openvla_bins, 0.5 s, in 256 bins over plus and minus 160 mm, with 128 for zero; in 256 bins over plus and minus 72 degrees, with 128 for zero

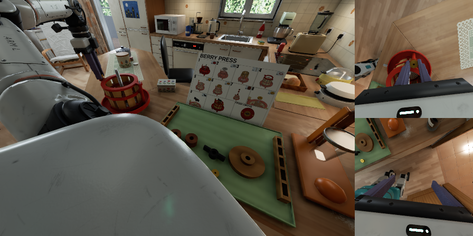R 369 215 -44, 0 72 70, 53 59 -61, 128. L -392 -218 619, 0 72 69, -16 -68 71, 27. Base. Head 58 44. Camera 470, 0 -72 -69

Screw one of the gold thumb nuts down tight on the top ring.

128 128 128 128 128 128 255 128 128 128 128 204 201 31 128 128 128 128 128
